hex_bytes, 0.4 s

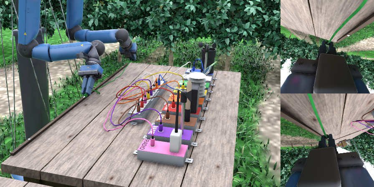R -226 512 1435, -14 70 -70, 91 -19 -37, 12. L -38 511 2045, 25 71 66, -96 12 23, 12. Base. Camera 582, 0 34 94, 100 -1 0

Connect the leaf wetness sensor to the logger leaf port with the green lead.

8539D4511776A54AD8FFF8055595638A0A5566FFFF800800800
